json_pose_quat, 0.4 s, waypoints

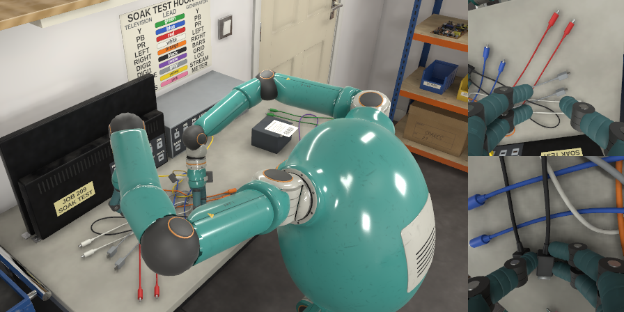R 366 159 869, -27 27 -92, 57 -73 -38, 10, tips 0 -16 145, 12 11 145, -12 13 146. L 343 393 1069, 12 -4 -99, 25 97 -1, 26, tips 0 22 146, 12 -21 147, -12 -21 147. Base. Camera -340 873 1785, 51 -64 -57, -78 -63 1
{"right": {"position": [0.366, 0.159, 0.869], "rotation": [0.176, -0.926, -0.322, 0.085], "gripper": 0.010, "thumb": [0.000, -0.016, 0.145], "index": [0.012, 0.011, 0.145], "middle": [-0.012, 0.013, 0.146]}, "left": {"position": [0.343, 0.393, 1.069], "rotation": [0.061, 0.123, 0.990, -0.012], "gripper": 0.026, "thumb": [0.000, 0.022, 0.146], "index": [0.012, -0.021, 0.147], "middle": [-0.012, -0.021, 0.147]}, "base": [0.000, 0.000, 0.000]}

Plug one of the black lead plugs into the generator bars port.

{"right": {"position": [0.363, 0.162, 0.867], "rotation": [0.019, -0.945, -0.324, 0.033], "gripper": 0.000, "thumb": [0.000, -0.007, 0.142], "index": [0.012, 0.007, 0.144], "middle": [-0.012, 0.006, 0.144]}, "left": {"position": [0.343, 0.394, 1.069], "rotation": [0.062, 0.120, 0.991, -0.014], "thumb": [0.000, 0.023, 0.146], "middle": [-0.012, -0.022, 0.147]}}
